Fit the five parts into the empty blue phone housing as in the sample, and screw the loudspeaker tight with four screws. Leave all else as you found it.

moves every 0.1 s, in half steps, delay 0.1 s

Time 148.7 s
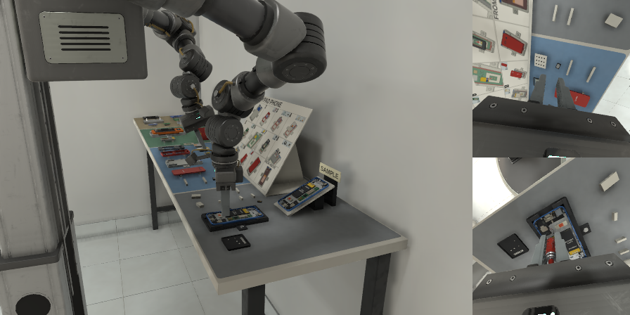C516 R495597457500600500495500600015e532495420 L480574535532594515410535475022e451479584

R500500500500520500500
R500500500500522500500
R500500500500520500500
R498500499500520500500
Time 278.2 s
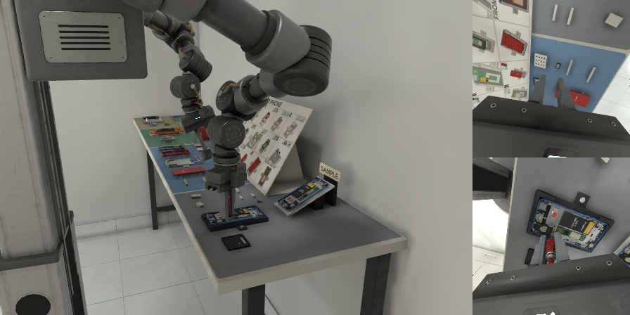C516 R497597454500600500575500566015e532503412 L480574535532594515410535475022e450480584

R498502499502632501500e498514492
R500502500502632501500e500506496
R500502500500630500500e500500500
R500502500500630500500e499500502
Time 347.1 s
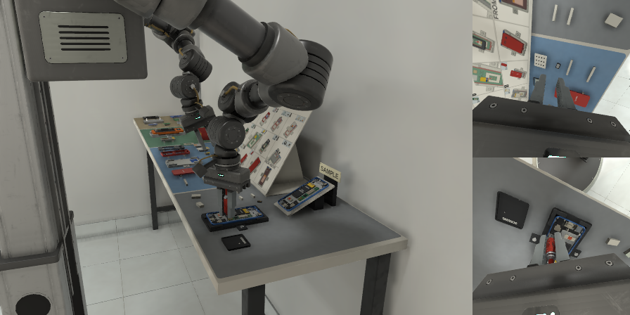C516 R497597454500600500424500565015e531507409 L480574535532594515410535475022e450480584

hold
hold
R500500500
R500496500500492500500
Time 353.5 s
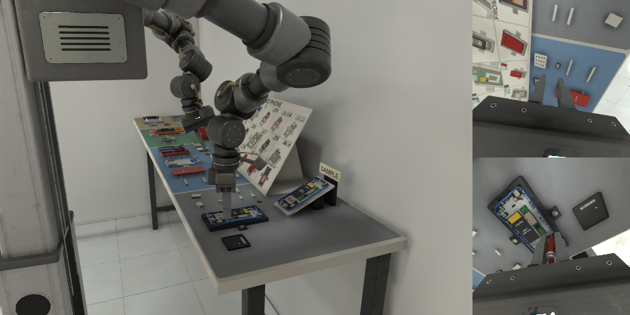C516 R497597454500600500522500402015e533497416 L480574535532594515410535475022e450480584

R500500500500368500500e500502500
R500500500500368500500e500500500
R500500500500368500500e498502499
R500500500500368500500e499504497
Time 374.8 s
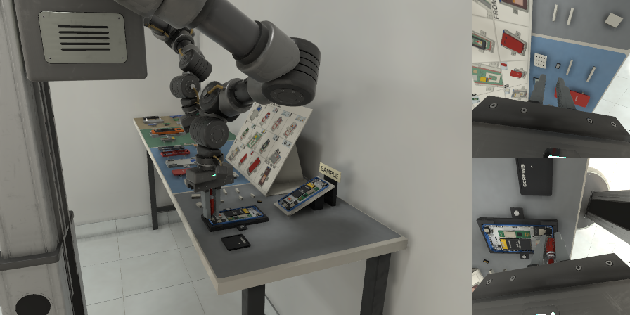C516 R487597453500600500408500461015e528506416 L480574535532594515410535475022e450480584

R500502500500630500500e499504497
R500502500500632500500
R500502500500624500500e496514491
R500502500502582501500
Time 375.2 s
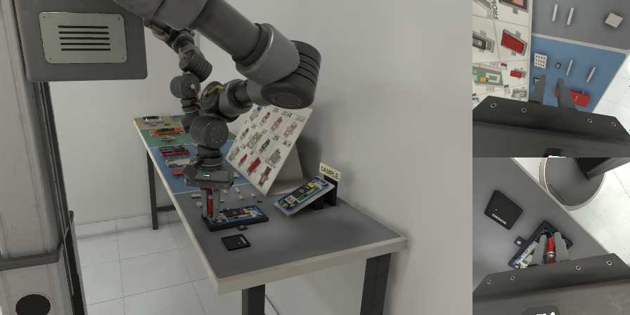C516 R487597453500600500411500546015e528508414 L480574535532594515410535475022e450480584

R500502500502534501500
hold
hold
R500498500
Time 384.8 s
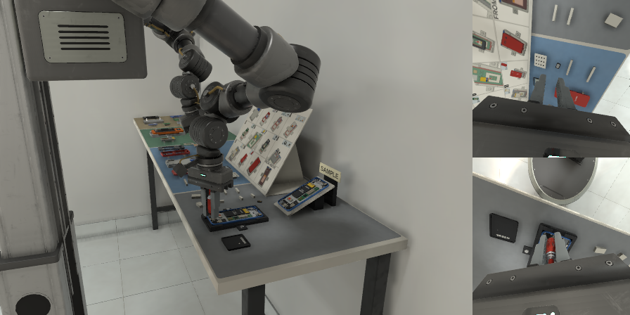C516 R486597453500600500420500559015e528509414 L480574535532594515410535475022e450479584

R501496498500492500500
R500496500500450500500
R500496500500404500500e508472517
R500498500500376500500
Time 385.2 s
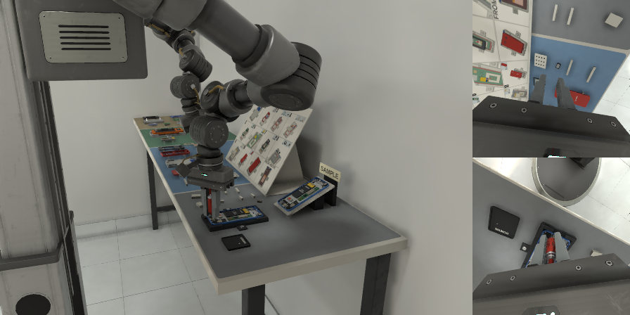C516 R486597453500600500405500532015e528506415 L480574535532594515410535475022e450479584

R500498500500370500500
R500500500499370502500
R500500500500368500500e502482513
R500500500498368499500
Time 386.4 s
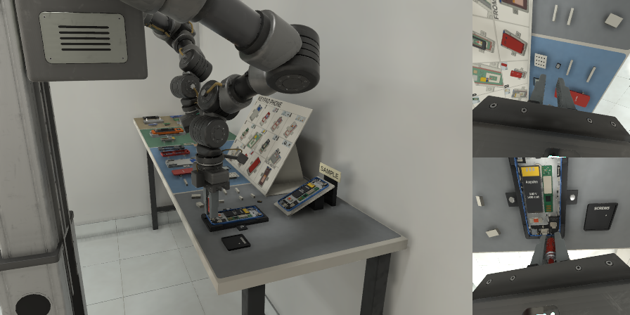C516 R487596453500600500570500429015e529500419 L480574535532594515410535475022e451479584

R500500500500370500500e500502500
R500500500500368500500e499504497
R500498500500376500500
R498500499500418500500
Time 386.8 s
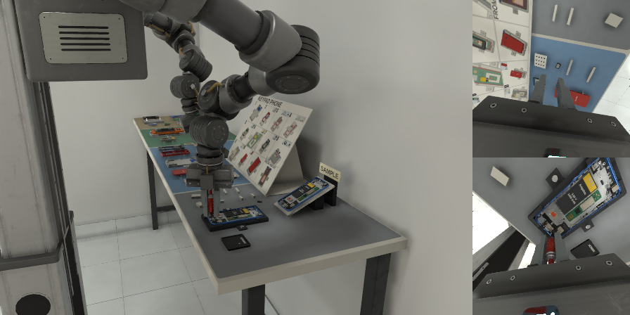C516 R487596453500600500600500508015e529500420 L480574535532594515410535475022e451479584

R498500499500464500500
R500502500500494500500e499510494
R502504501500510500500e497518489
R501506498500550500500
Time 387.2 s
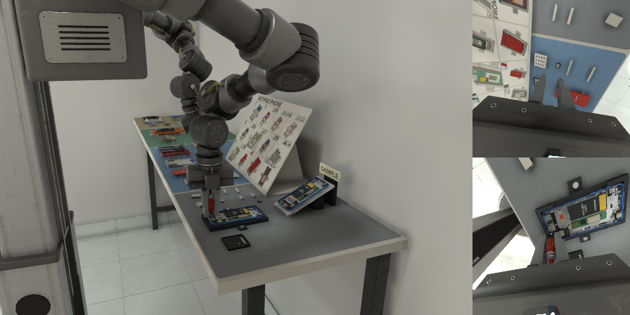C516 R487597454500600500598500522015e529501419 L480574536532594515410535475022e451479584

R501502498500594500500
R501502498500624500500
R500502500500632500500e496520488
R500502500500632500500e497512493
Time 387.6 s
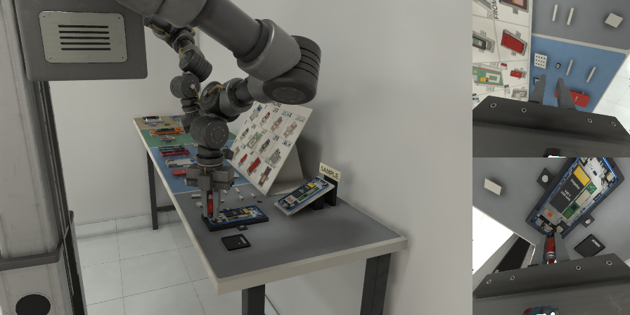C516 R487597454500600500587500451015e528506416 L480574535532594515410535475022e450479584

R500504500500632500500e499500502
R500504500500630500500e498504499
R500502500501632498500e501498503
R498502499501632498500e499506497
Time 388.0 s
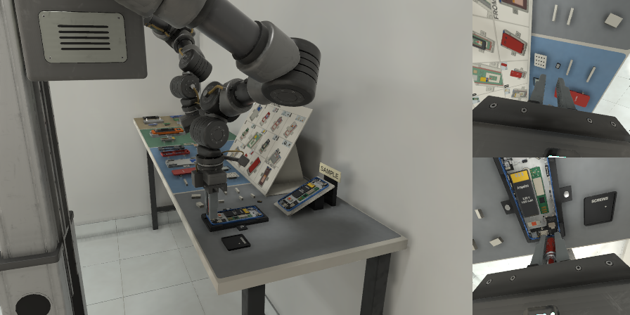C516 R487597453500600500517500401015e528506416 L480574535532594515410535474022e450479584

R500504500502632501500e501500498
R500504500502630501500e501498498
R500502500502632501500e500498500
R498504499500630500500e498504499
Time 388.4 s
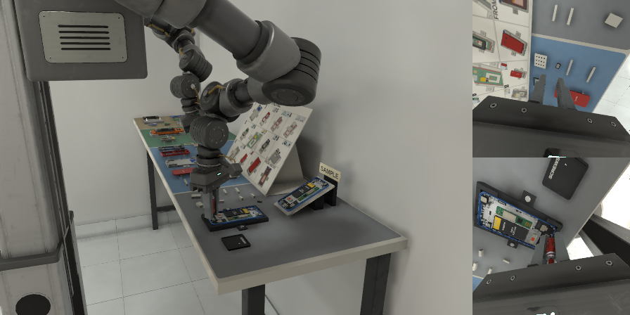C516 R487597453500600500434500425015e528506416 L480574535532594515410535475022e450479584

R498504499500630500500e499506497
R500504500500630500500e502498501
R500504500502632501500e499504497
R500502500502632501500
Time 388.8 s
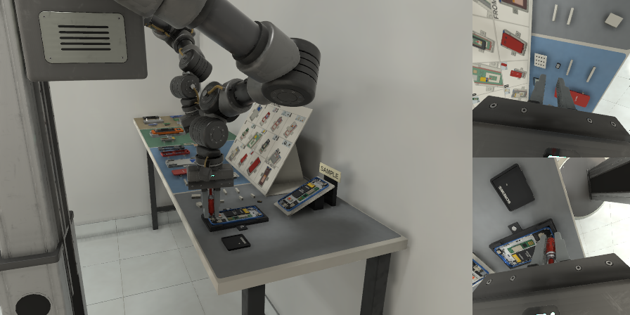C516 R487597453500600500400500504015e528506416 L480574535532594515410535475022e450479584

R498504499502624501500e497518486
R500504500500582500500
R500504500500536500500
hold
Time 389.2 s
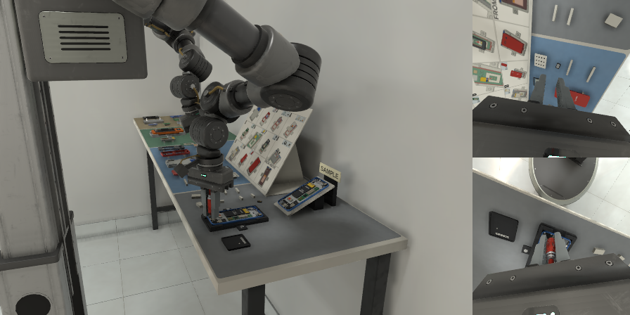C516 R486597453500600500419500559015e528508414 L480574535532594515410535475022e450479584

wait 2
R501500498
R501496498500490500500
R500496500500450500500
R498496499500404500500e506470520
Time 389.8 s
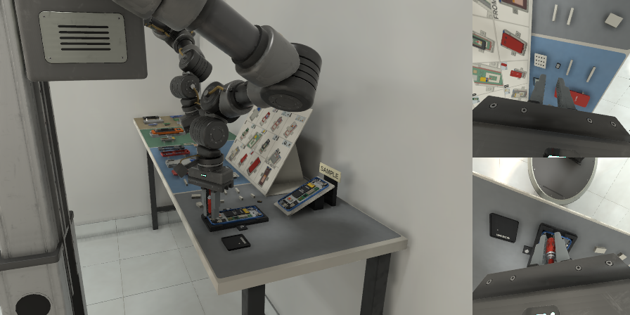C516 R487597453500600500417500556015e528507414 L480574535532594515410535475022e450479584

R500498500500376500500
R500498500498370499500
R500500500498368499500
R500500500500368500500e500484512
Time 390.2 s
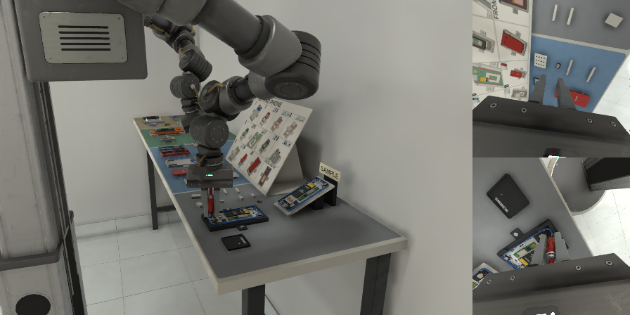C516 R486596453500600500403500477015e529501419 L480574535532594515410535475022e451479584

R500500500500370500500e502496501
R500498500500370500500e500500500
R500500500500370500500e499504497
R502500501498368499500e500500500
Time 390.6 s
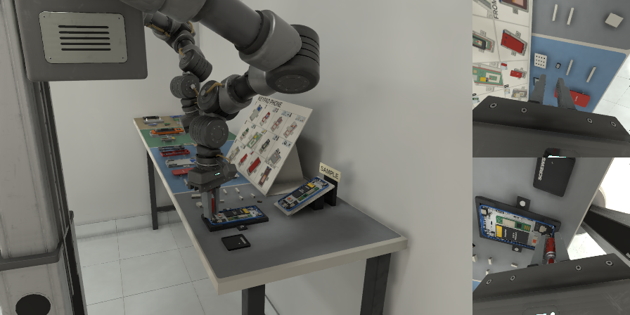C516 R487596453500600500456500410015e529500419 L480574535532594515410535475022e451479584

R500500500498368499500e499506497
R500500500500368500500
R498500499500368500500e501500498
R500500500500370500500e500498500
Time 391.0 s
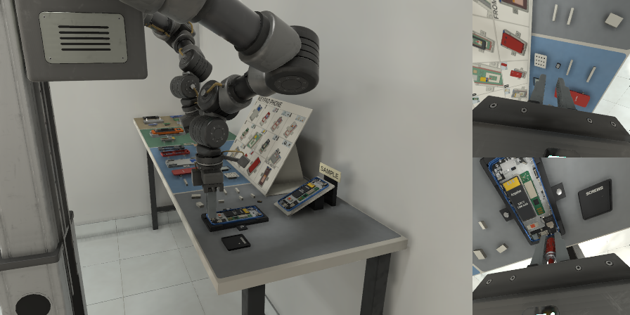C516 R487597454500600500543500410015e529500420 L480574536532594515410535474022e451479584

R498500499500370500500e499504497
R500498500500368500500e499504497
R500498500500368500500e501500498
R500500500500376500500e501496503
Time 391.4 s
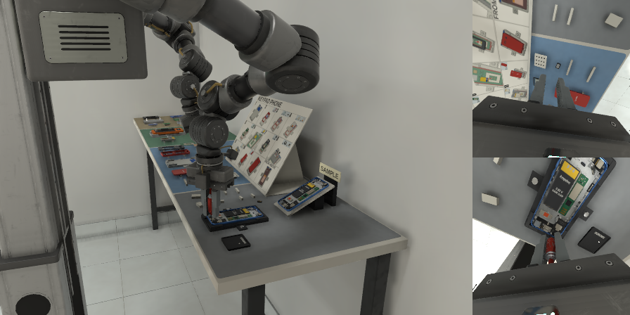C516 R487596454500600500597500476015e529501419 L480574535532594515410535475022e450479584

R500500500500418500500
R498500499500464500500
R500502500
R501506498500508500500
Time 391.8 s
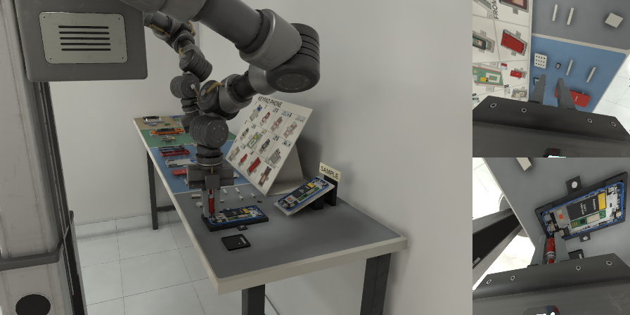C516 R486596454500600500597500523015e529500420 L480574535532594515410535474022e451480584

R500504500500550500500
R500502500500594500500
R500502500500622500500
R501502498500630500500e495528481
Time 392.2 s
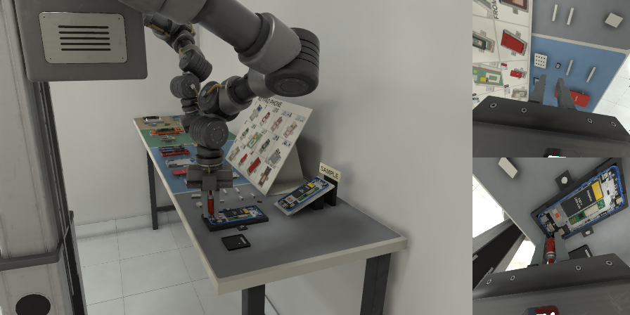C516 R486597454500600500598500483015e529504417 L480574535532594515410535475022e451480584

R501502498500632500500e497516489
R501504498500632500500e499504497
R501504498500632500500e499504497
R501502498500632500500e499498502
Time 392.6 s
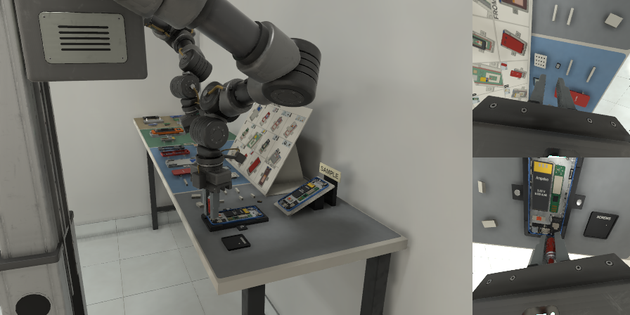C516 R487597454500600500548500413015e528506416 L480574535532594515410535475022e450480584

R501502498500632500500e499504497
R501504498500632500500e499500502
R499504497500632500500e498504499
R499504497500632500500e501498503
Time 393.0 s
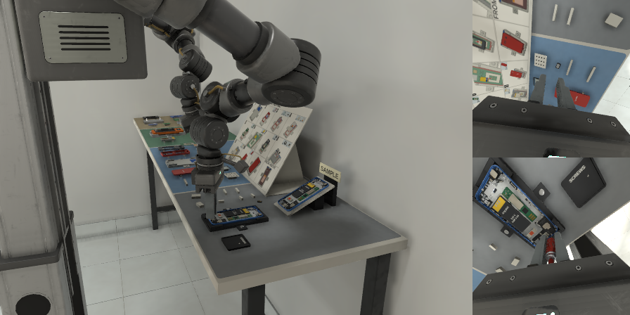C516 R487597454500600500462500407015e528506416 L480574535532594515410535474022e450480584

R499504497500632500500e499506497
R499504497500630500500e500502500
R501504498500632500500e498502499
R501504498500630500500e501500498
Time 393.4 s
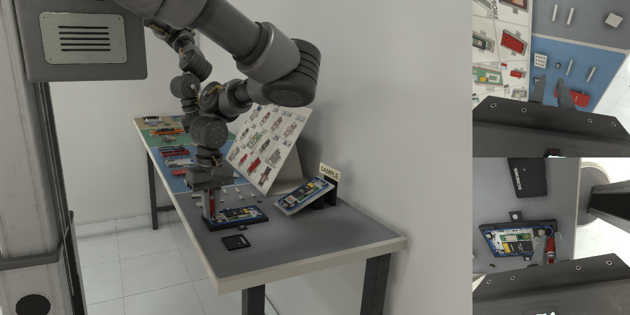C516 R487597453500600500404500471015e528506416 L480574535532594515410535475022e451480584

R500504500502632501500
R500504500502624501500e496522483
R501504498500584500500
hold
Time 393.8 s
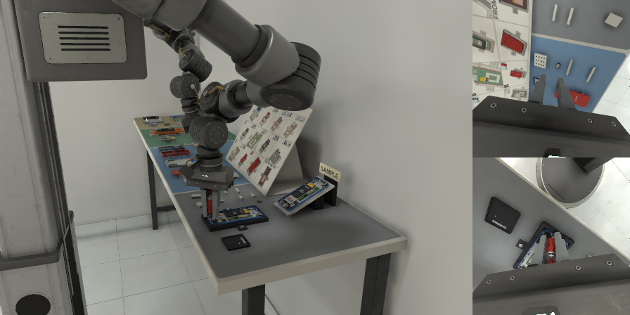C516 R487597453500600500415500553015e528509414 L480574535532594515410535475022e450480584

hold
R501504498500500500500
hold
R500500500
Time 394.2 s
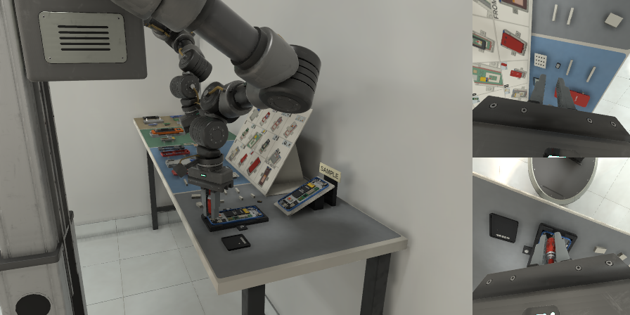C516 R487597453500600500420500560015e528509414 L480574536532594515410535475022e450480584

R500498500e503490507
R500496500500472500500e507470519
R500496500500424500500
R500496500500386500500
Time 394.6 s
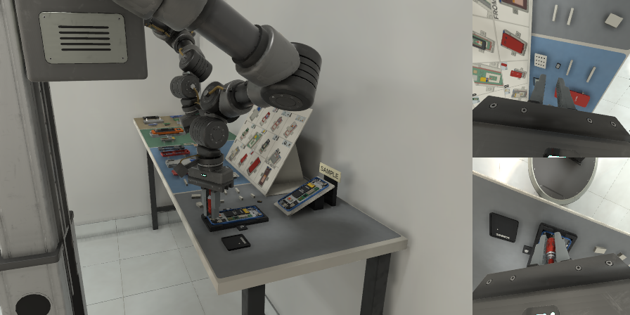C516 R487597453500600500413500550015e529505416 L480574535532594515410535475022e450479584

R499498497499370502500
R501498498500370500500
R501500498498368499500e501488510
R500500500498370499500e498500503
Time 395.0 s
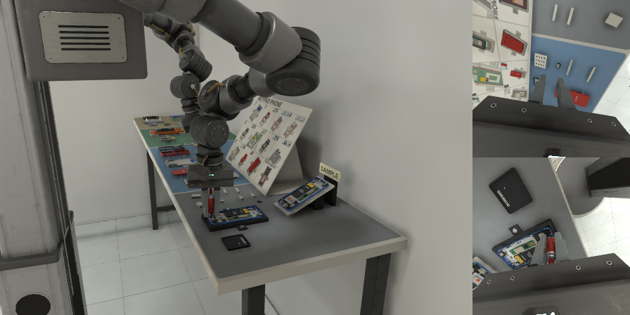C516 R487596453500600500406500466015e529500419 L480574535532594515410535475022e450480584

R499500502500370500500e499500502
R500500500500370500500e499498502
R500500500500368500500e499504497
R500500500500370500500e500500500
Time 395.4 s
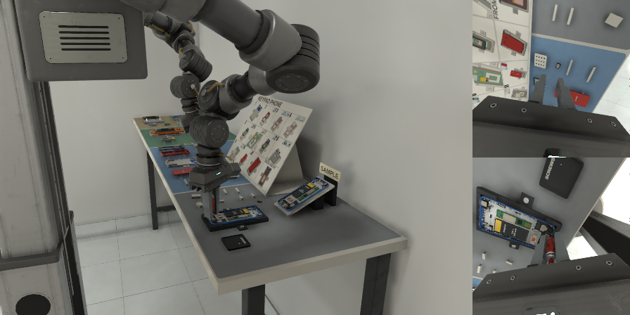C516 R487597453500600500467500406015e529500419 L480574535532594515410535475022e450479584

R500500500500368500500e499504497
R500500500500368500500
R500500500500368500500e500500500
R500500500500370500500e500500500
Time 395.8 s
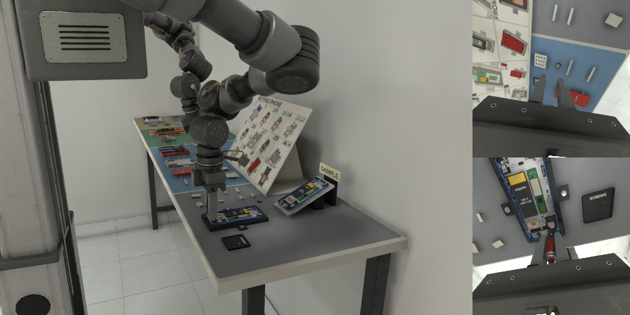C516 R487597453500600500553500415015e529500420 L480574535532594515410535475022e450480584

R498500499500368500500e500506496
R500498500500370500500e499504497
R498500499500368500500e500502500
R500500500500396500500
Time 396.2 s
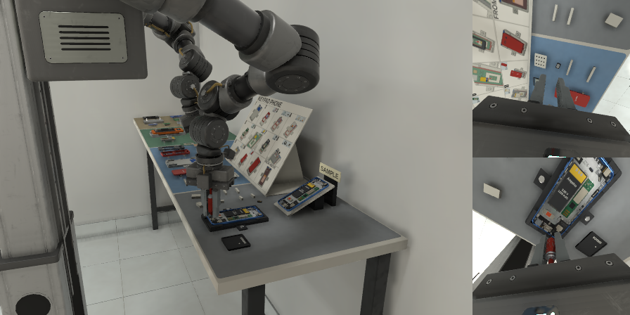C516 R487596454500600500599500487015e529501419 L480574535532594515410535475022e450480584

R500500500500442500500
R500500500
R498504499
R500506500500528500500
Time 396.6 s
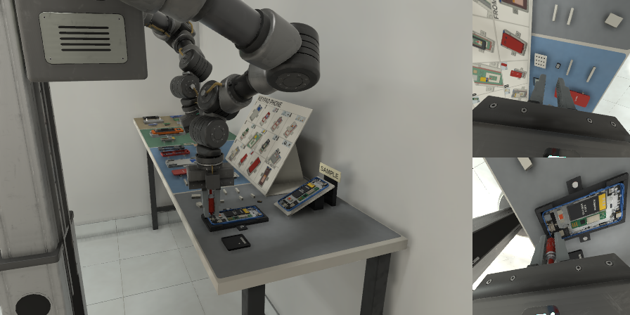C516 R486597454500600500597500524015e529500420 L480574536532594515410535475022e451480584

R500504500500574500500
R501502498500612500500e498526480
R501502498500628500500
R501502498500634500500
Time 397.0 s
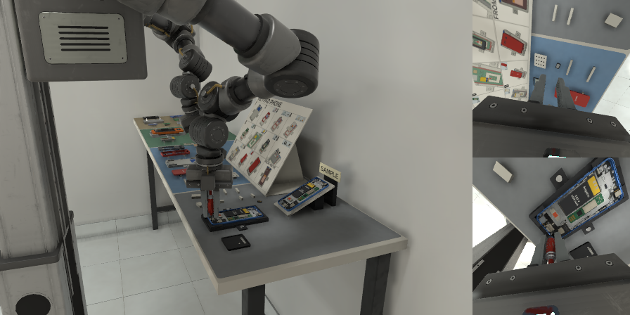C516 R486597454500600500596500473015e529504417 L480574535532594515410535475022e450480584

R500504500501634498500e496516491
R500504500501632498500e498508496
R501504498500630500500e501496503
R501504498500630500500e501500498
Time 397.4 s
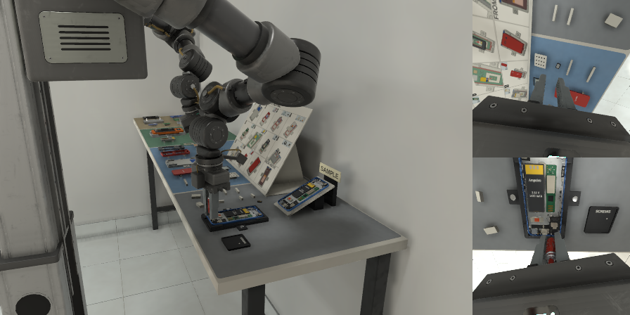C516 R487597453501600500538500408015e528506416 L480574535532594515410535475022e450480584

R501504498500632500500e502496501
R501504498500634500500e499506497
R501504498502632501500e501502498
R501504498500632500500e500500500
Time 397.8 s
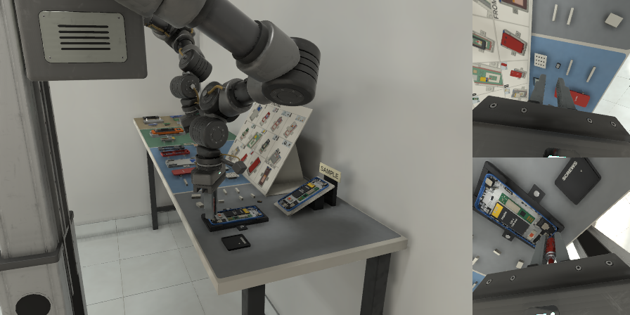C516 R487597453500600500452500412015e528506416 L480574535532594515410535474022e450480584

R501504498500632500500e500500500
R501504498500632500500e498502499
R499504497500632500500e499506497
R498504499500632500500
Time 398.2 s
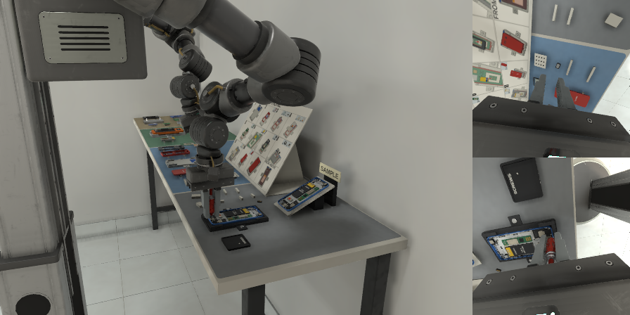C516 R487597453500600500402500482015e528506416 L480574535532594515410535475022e450480584

R498504499500632500500e496518488
R500504500502606501500
R501504498502558501500
hold
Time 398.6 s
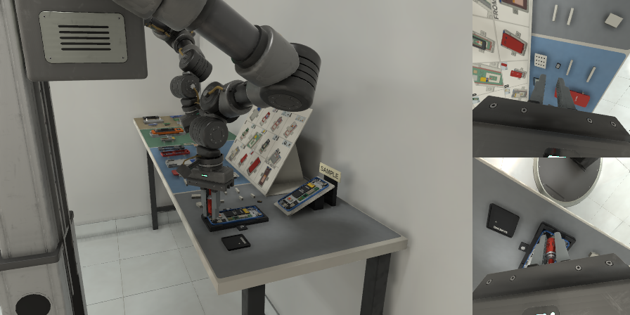C516 R486597453500600500418500557015e528509413 L480574535532594515410535475022e450480584

hold
hold
R500500500
R500496500500492500500
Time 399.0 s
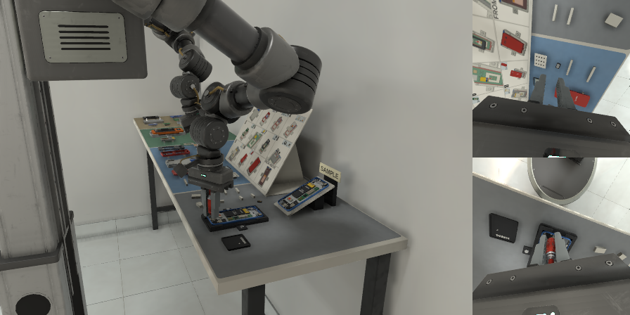C516 R487597453500600500420500559015e528509413 L480574535532594515410535475022e450480584

R500496500500450500500
R501496498500404500500e505470522
R500498500498376499500
R500498500498370499500
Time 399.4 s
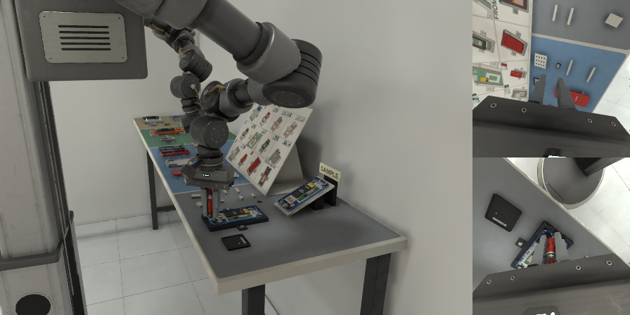C516 R487597453500600500401500511015e529505416 L480574535532594515410535475022e450480584

R500500500500368500500e504464524
R500500500500368500500e502482513
R501498498500370500500
R498500499500370500500e499504497
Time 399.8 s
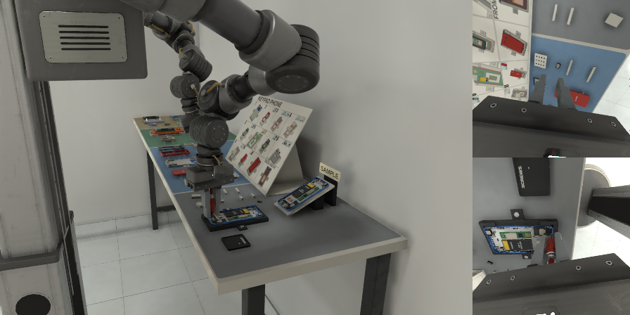C516 R487597453500600500429500429015e529500419 L480574536532594515410535474022e450480584

R500500500500370500500
R500500500498368499500e498504499
R502498501498368499500e500502500
R500500500500368500500e499504497
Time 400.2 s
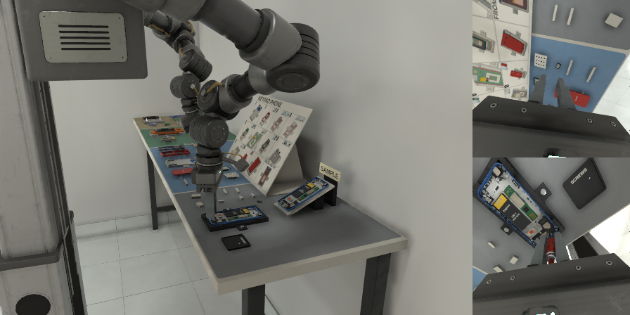C516 R487596453500600500511500401015e529500419 L480574535532594515410535474022e450480584

R500500500500370500500e499504497
R500500500500368500500e500500500
R498500499500370500500e499506497
R498500499500368500500
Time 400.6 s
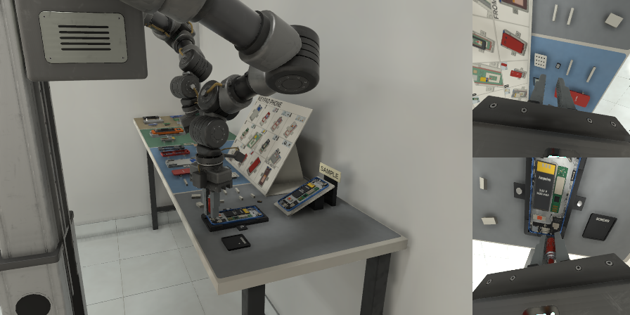C516 R487597453500600500584500446015e529500419 L480574535532594515410535474022e450480584

R498500499500368500500e501500498
R500498500500376500500
R500500500500420500500
R500500500500464500500
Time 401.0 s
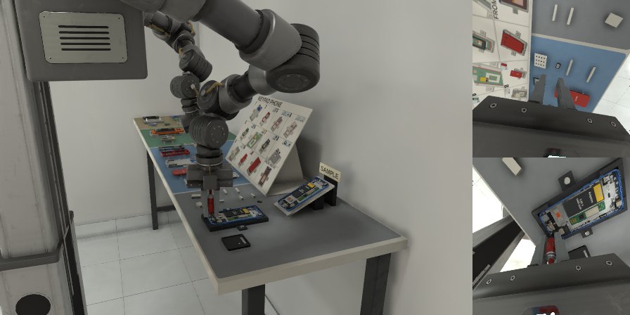C516 R486596453500600500598500520015e529499420 L480574535532594515410535475022e450480584

R500504500
R500504500500510500500
R500504500500552500500
R500502500500596500500
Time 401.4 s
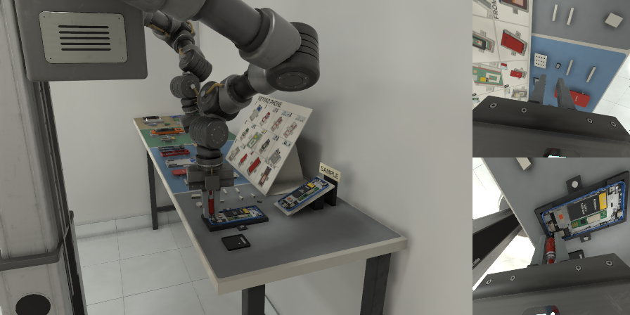C516 R486597454500600500599500511015e529500420 L480574535532594515410535475022e450480584

R501502498500622500500e496530479
R501502498500628500500
R501502498500632500500e495528481
R500502500500630500500e497512493
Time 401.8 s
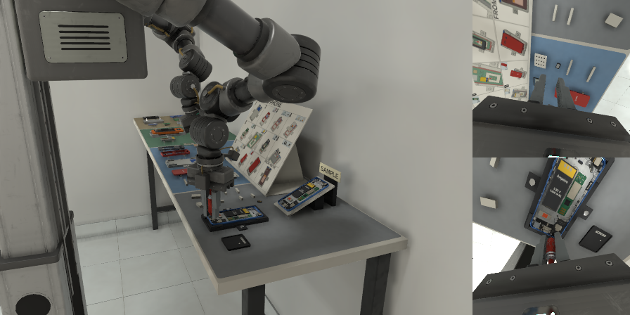C516 R487597454500600500574500433015e528506416 L480574535532594515410535474022e450480584

R500504500500632500500e498508496
R500502500500632500500e500500500
R500502500501632498500e500500500
R501502498501630498500e502498501
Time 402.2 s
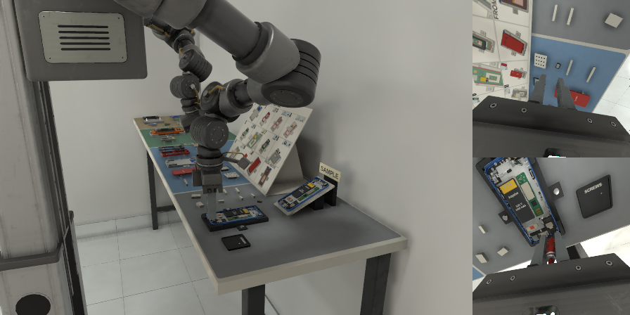C516 R487597453500600500494500400015e528506416 L480574535532594515410535475022e450480584

R501502498500630500500e501502498
R501502498502632501500e501502498
R500502500502632501500e502496501
R500502500500632500500e498502499
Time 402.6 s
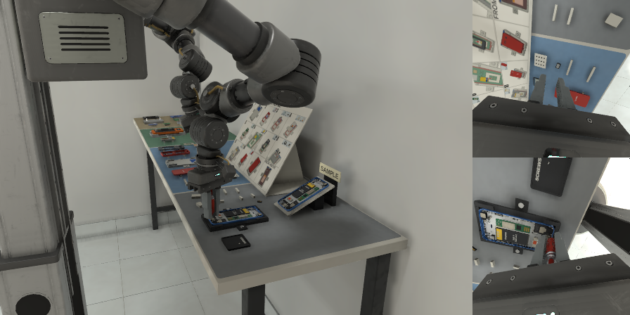C516 R487597453500600500418500442015e529506415 L480574535532594515410535475022e450480584

R500502500500630500500e497502501
R498504499500632500500e498506496
R498502499502630501500
R498502499502622501500e497516489
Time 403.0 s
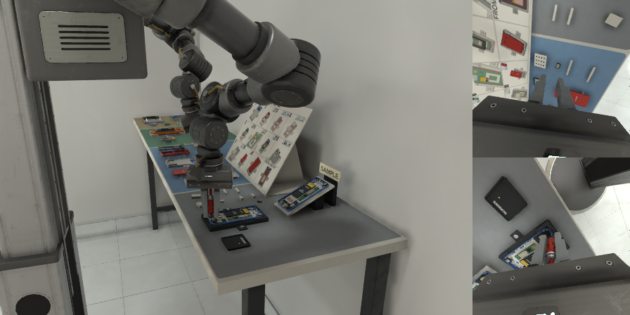C516 R486597453500600500403500526015e528507415 L480574535532594515410535475022e450480584

R501502498500582500500
R501502498500536500500
hold
hold
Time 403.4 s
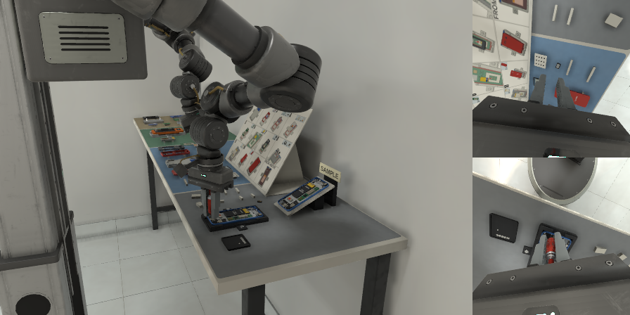C516 R487597453500600500420500560015e528509414 L480574535532594515410535474022e450480584

hold
R500500500
R500496500500490500500
R500496500500448500500
R500496500500404500500
